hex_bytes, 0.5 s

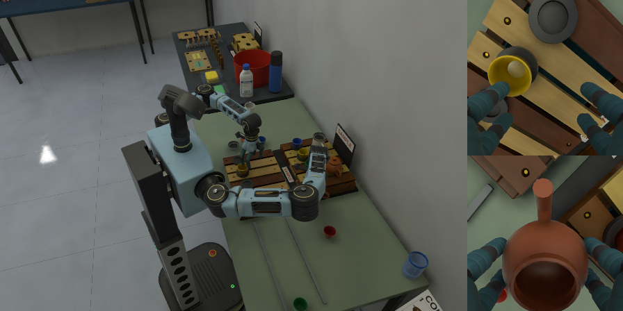R 290 1115 915, 1 100 0, 50 -1 87, 73, tips 19 -45 131, 19 45 131, -19 45 131, -19 -45 131. L 38 1100 1105, 0 100 -1, 64 1 77, 70, tips 19 43 131, 19 -43 131, -19 -43 131, -19 43 131. Base. Camera 2072, -3 70 72, 100 4 0

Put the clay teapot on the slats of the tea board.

D926D98087F980AEF37A9800800800800800800800800800800800800A8DD507F780080080060B800800800800800800800800800800800800800800800
